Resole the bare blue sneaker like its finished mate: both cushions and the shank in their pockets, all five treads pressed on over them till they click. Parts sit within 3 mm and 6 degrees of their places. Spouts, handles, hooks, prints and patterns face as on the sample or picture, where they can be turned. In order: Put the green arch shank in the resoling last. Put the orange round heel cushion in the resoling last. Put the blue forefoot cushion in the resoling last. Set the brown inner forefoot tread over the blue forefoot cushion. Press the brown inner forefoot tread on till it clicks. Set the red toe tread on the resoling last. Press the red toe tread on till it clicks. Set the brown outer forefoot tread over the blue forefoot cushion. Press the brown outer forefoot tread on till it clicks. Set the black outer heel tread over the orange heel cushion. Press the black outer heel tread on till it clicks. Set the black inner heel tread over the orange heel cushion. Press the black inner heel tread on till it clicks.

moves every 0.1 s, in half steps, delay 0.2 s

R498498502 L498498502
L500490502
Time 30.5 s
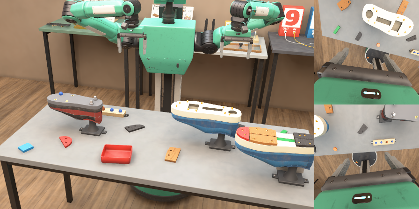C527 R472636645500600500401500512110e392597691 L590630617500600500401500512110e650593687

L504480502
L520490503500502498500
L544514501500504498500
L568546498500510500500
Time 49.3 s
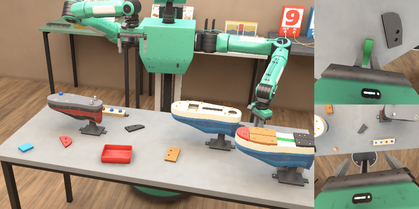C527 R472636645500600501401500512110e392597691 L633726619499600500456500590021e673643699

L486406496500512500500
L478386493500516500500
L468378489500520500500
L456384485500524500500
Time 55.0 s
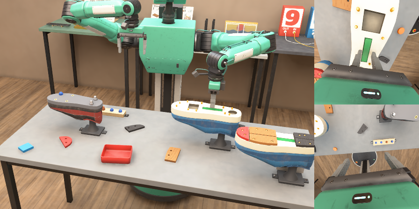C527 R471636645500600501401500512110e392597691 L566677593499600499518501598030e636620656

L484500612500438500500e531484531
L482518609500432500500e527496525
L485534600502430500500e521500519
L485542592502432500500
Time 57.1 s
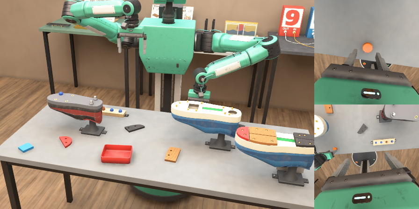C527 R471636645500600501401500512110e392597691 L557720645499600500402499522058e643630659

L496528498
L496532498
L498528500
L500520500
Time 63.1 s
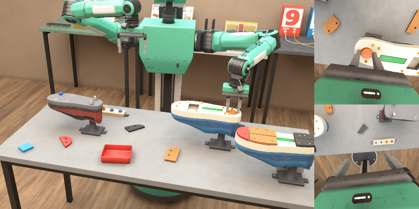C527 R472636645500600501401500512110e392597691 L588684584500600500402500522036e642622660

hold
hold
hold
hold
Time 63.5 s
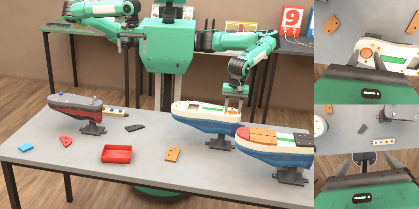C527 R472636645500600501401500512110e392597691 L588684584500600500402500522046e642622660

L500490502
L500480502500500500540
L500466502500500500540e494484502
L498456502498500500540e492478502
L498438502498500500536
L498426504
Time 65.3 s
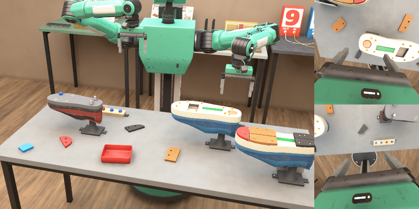C527 R472635642500600500400500510110e391597682 L590662583500600499402500520110e639614660

B544477534
L501494508500500500500 B540480531
B530485523
B517492513
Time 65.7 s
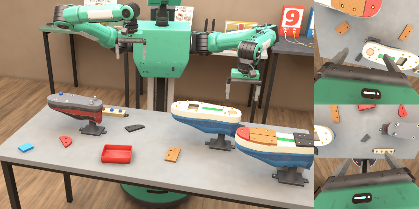C527 R472637619500600501400500500110e388597653 L594663571500600500401500511110e637614655

hold
L501494508
hold
hold
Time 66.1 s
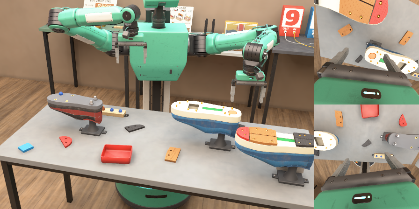C527 R473636612500600501400500497110e387597646 L597662569500600500400500507110e637614654

hold
hold
hold
hold
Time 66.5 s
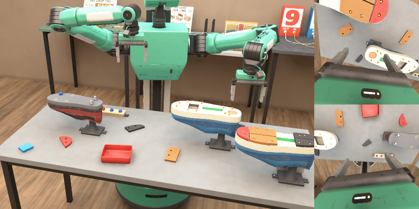C527 R473636612500600501400500497110e388597646 L597663569500600500400500507110e637614654

hold
hold
R496488499
R488480498
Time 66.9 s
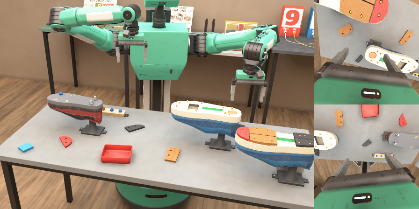C527 R473636613500600501400500497110e388597646 L597662569500600500400500507110e637614654

R467488494498502500500
R439506487498504500500
R411528475500508500500e445536524
R394544468500512500460e435544533
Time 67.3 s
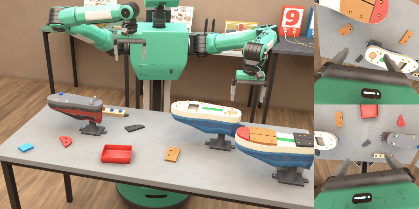C527 R468634611500600500400500498110e383599648 L597662569500600500400500507110e637614654

R386556467500516500460e435552535
R388560469500516500466e439554535
R390560469500518502500e447550535
R392562468500520502500
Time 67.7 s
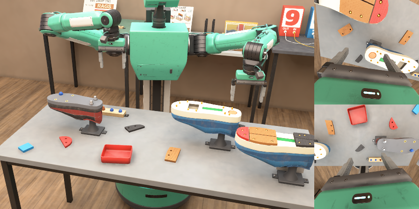C527 R446644604501600500400501508070e369609656 L597662569500600500400500507110e637614654

R394562468500520500500
R394564468500520500500
R394564468500522502500e470538529
R394566468500522502500e474534528
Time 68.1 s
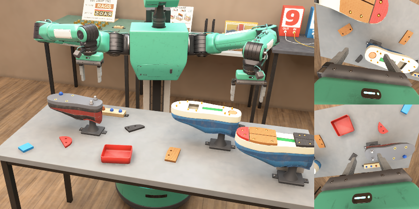C527 R423658596501600501402501522066e359621664 L597662569500600500400500507110e637614654

R396564470498522502500e480534521
R396566470498522502500e482532519
R398568469500522500500e488530512
R398568469500520500500e493526505
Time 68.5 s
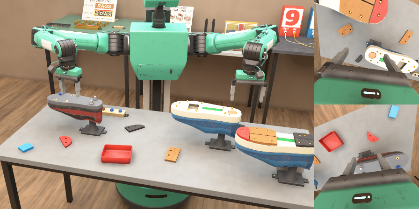C527 R400672589500600500407500538066e353628670 L597662569500600500400500507110e637614654

R400572469500520502500e496524501
R402572470498520502500e499522494
R404576472498518502500
R407578473498516502500
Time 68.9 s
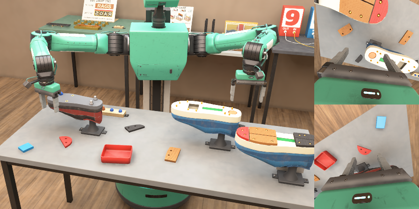C527 R378688582501600501414500552066e352634671 L597662569500600500400500507110e637614654

R413584474500514502500
R421588475500512500500
R444578482498508500500
R470560488498504502500
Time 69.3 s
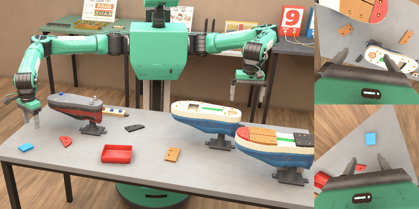C527 R358707576500600501421500561066e353640667 L597662569500600500400500507110e637614654

R491540494
R500524498
R502512500
hold
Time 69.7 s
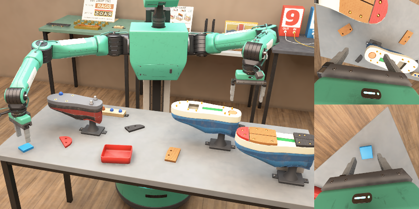C527 R351719573500600500423500564066e355643664 L597662569500600500400500507110e637614654

hold
R504498503
hold
hold
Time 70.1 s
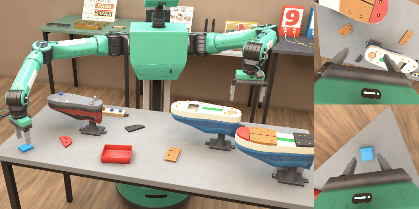C527 R351720573500600500423500564066e355644664 L597662569500600500400500507110e637614654

hold
hold
hold
R502494502
R501494504
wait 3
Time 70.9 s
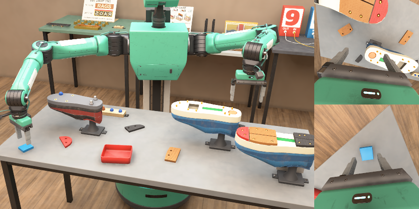C527 R351720574500600500423500564066e354644665 L597662569500600500400500507110e637614654

R502508502500502500500
R503518505500504500500
R503526505500504500500e506504489 Le497504495
R501526504
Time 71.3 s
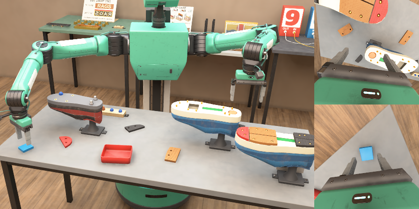C527 R352722574500600500424500565066e355644665 L597662569500600500400500507110e637614654

R502522502
R502518502
R502510500
hold
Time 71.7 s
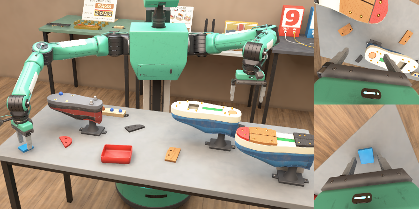C527 R352728574500600500425500566066e355645663 L597662569500600500400500507110e637614654

hold
R502498502500502500478
hold
hold
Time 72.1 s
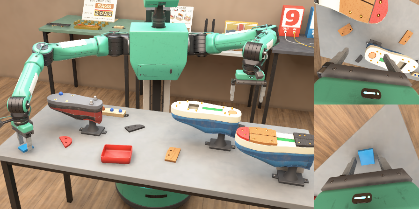C527 R352729574500600500425500566057e355646663 L597662569500600500400500507110e637614654

R500498502500500500497
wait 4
R504486503500500500496
R507472503
R520456504498498500500
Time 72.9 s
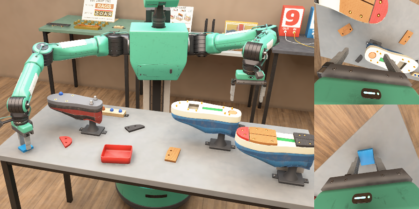C527 R352729574500600501425500566045e355645663 L597662569500600500400500507110e637614654

R537446507
R569436511500496500500
R597432512500494500500
R611436515500492500500e505470495
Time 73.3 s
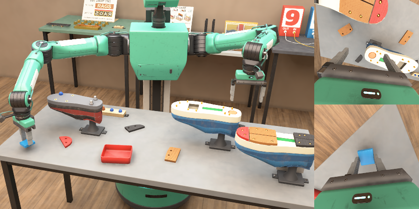C527 R357719575500600500424501565045e354642667 L597662569500600500400500507110e637614654

R615444515500492500500
R617448516502492500500
R619452516502492498500
R619454516500492498500
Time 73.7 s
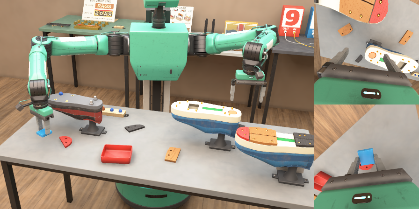C527 R381707578500600499421500561045e354636666 L597662569500600500400500507110e637615654

R619456516500492498500e525476464
R619460516500490500500e530472459
R623460517500488500500e537472452
R621462516500490498500e542474451
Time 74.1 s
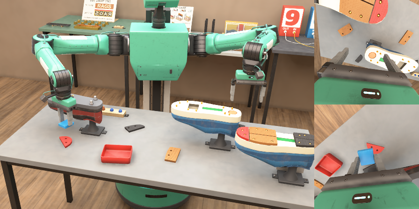C527 R406697581500600500417500556045e359631659 L597662569500600500400500507110e637614654

R621462516500490498500
R621462516500490498500
R619464516500488500500
R621464516500488500500e565468445
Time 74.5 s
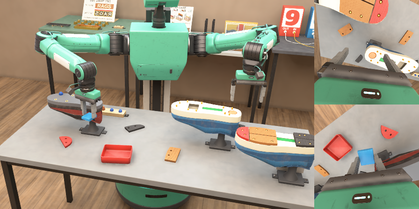C527 R433689584500600500413500549045e368626649 L597662569500600500400500507110e637614654

R621466516500490498500
R623466517500490498500
R621468516498490500500
R621468516498490500500e588472451
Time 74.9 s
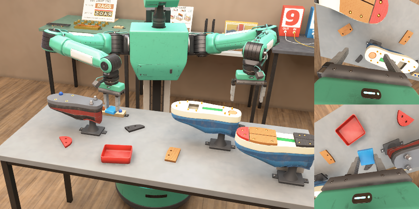C527 R459682588500600500409500542045e383620637 L597662569500600500400500507110e637614654

R621468516500488498500e594472456
R623468519500488498500
R621472518500490500500
R621474516498492500500
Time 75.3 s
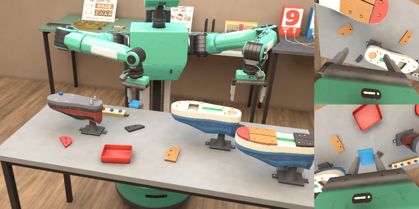C527 R485675591500600500406500534045e403614628 L597662569500600500400500507110e637614654

R621476516498492498500e609486473
R621478516500492498500e612486480
R621480516500492500500
R621488518498494500500
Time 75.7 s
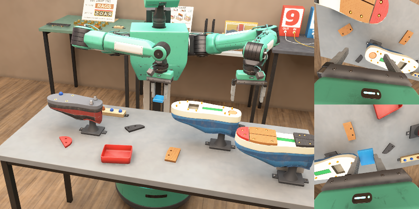C527 R512670594500600500404500528045e426610622 L597662569500600500400500507110e637614654

R619496518498494498500
R599510514
R569522511
R535528507498498500500
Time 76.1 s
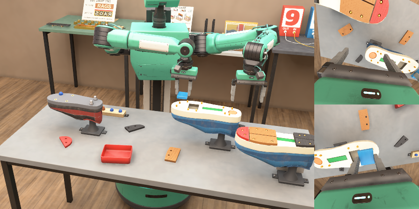C527 R538669598500600500403500523045e450611621 L597662569500600500400500507110e637614654

R513526505
R502520502
R498512502500500498500
hold
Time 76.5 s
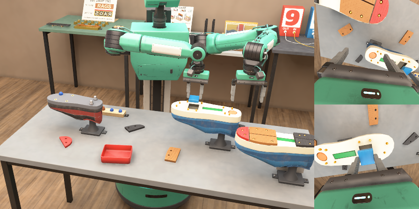C527 R546675599500600500403500522045e455614620 L597662569500600500400500507110e637614654

hold
hold
hold
hold
R495498503
